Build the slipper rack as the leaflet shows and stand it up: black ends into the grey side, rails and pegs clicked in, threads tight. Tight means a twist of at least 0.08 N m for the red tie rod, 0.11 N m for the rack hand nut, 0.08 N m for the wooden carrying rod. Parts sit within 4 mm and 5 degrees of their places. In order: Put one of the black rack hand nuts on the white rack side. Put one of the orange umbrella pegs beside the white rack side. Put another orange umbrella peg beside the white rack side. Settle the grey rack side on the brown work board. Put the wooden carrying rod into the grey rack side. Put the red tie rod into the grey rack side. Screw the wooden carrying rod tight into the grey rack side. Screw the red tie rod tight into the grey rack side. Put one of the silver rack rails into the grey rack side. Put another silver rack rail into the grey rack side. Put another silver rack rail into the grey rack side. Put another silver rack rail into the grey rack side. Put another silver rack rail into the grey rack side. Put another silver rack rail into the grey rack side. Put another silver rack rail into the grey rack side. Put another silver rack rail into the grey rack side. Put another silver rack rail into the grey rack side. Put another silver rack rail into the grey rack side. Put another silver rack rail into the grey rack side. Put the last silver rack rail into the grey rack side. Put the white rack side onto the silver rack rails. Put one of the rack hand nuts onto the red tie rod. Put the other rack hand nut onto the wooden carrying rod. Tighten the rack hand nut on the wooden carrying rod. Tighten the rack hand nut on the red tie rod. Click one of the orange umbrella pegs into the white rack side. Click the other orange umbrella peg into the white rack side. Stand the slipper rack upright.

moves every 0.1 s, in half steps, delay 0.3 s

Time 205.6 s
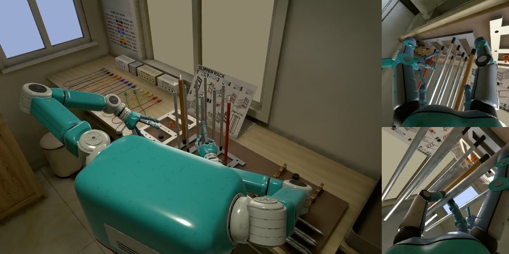C537 R509689479480499598402500480004t500491622i598500607m500509623r402500607e584685394 L450686489575565487444572541126t500573623i573500623m500427623r427500623e359619455

R500522500
Rt500519487i496500503m500472478r503500503
R500516500t500507496i499500501m500489494r501500501
R500508500t500499500i501500500m500501500r501500501
R500502500t500498500m500502500r501500501
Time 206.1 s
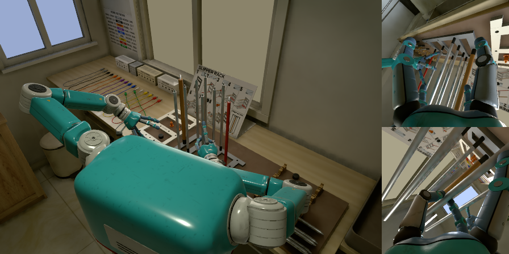C537 R509690479480500598402500480003t500491622i597500607m500508623r402500606e584684395 L450686489575565487444572541126t500573623i573500623m500427623r427500623e359619455

R501494497t500497500m500503500
R504492482t500496499i498500501m500504499
R509492463499500504500t500494500i499500501m500506499r503500503
R522496442496502512500i499500501m500506499
R537496428491504522500t500497501m500504500r502500502e540514444
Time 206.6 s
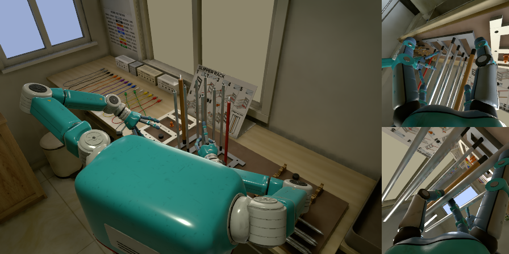C537 R509690479480500598402500480010t500488622i599500606m500512624r401500605e584684394 L450686489575565487444572541126t500573623i573500623m500427623r427500623e359619455

R558498421485506537500i499500501e551512426
R574502426476510548500i499500501e557506413
R589508446467514553500i499500501e558492415
R595514468462518555500e555474426
R593522483458522557500e548462443
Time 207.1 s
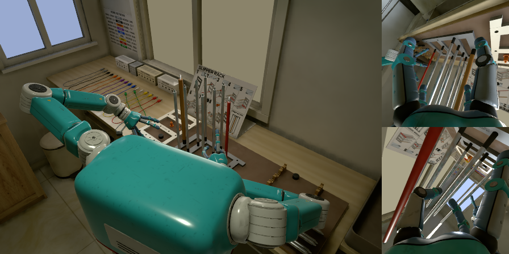C537 R520690461483506598404476485021t500483623i597500608m500517623r403500608e594687382 L450686489575565487444572541126t500573623i573500623m500427623r427500623e359619455

R585524490455524553500t500497500m500503500e540458461
R576526489453528548500e533458472
R569524481452532546500e525460479
R561524475453538541500e520464489
R553524469452542540500
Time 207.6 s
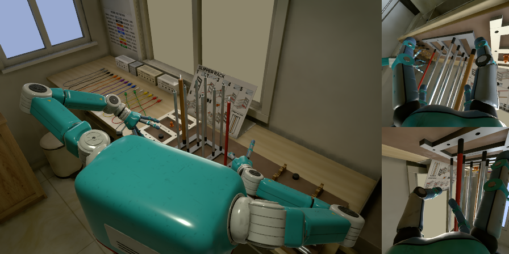C537 R545696454491538592430432521023t500482623i596500608m500518623r403500608e608680364 L450686489575565487444572541126t500573623i573500623m500427623r427500623e359619455

R546520467453544537500
R542520462455546534500
R537522460455548530500
R533522459457552527500
R526520459458556525500
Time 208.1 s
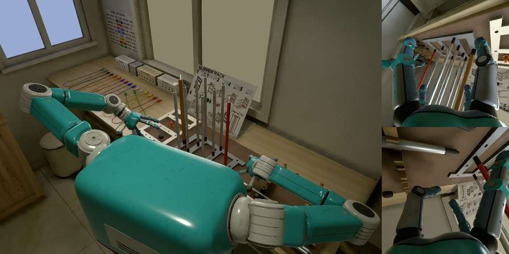C537 R561704446501573568475434571027t500480623i596500608m500520623r403500608e613671360 L450686489575565487444572541126t500573623i573500623m500427623r427500623e359619455

R524522458457558523500e498498513
R521522457459558522500
R519522457460558520500
R516522459463554515500
R512520466468546513500
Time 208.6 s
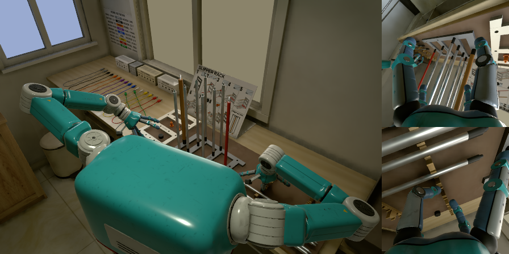C537 R570711434506595531532469589027t500480623i596500608m500520623r403500608e613670362 L450686489575565487444572541126t500573623i573500623m500427623r427500623e359619455

R507514477478534510500
R503508484487520505500
R501502491494510500500
hold
hold
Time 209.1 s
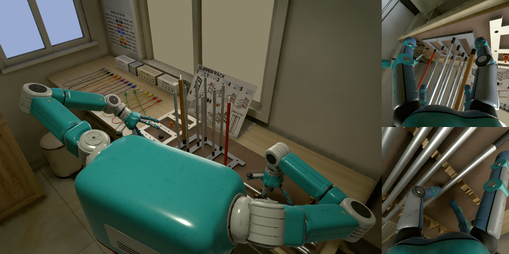C537 R573716425500600502570499572027t500480623i596500608m500520623r403500608e612672363 L450686489575565487444572541126t500573623i573500623m500427623r427500623e359619455

hold
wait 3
R498506501500498500500
R499516503
R501528502
R501532502500498500500
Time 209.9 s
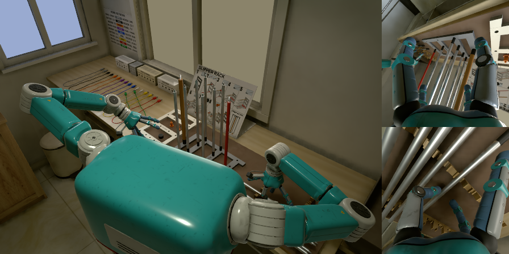C537 R573717424500600500571500570027t500480623i596500608m500520623r403500608e611673363 L450686489575565487444572541126t500573623i573500623m500427623r427500623e359619455

R498526501
R499518498t500504500m500497500
R499508498m500496500
Rt500504500
Rt500504500m500496500
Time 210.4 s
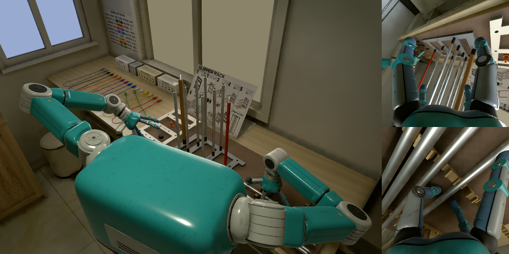C537 R573724425500600499570500571027t500480623i596500608m500520623r403500608e610676363 L450686489575565487444572541126t500573623i573500623m500427623r427500623e359619455

Rt500504500m500496500
Rt500504500m500496500
Rt500504500m500496500
Rt500504500m500496500
Rm500496500
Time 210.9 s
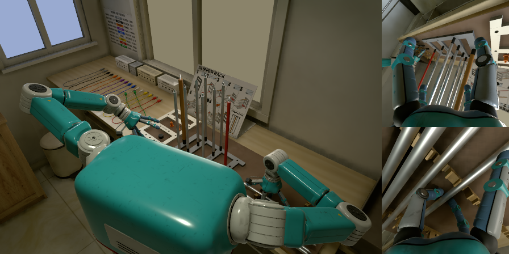C537 R573725425500600500570500571015t500486623i597500608m500515623r403500608e610676363 L450686489575565487444572541126t500573623i573500623m500427623r427500623e359619455

Rt500499500m500495500
Rt500502499m500499499
Rt500512493i498500502m500485491r503500503
Rt500523485i495500504m500472478r505500504
Rt500528479i494500505m500465469
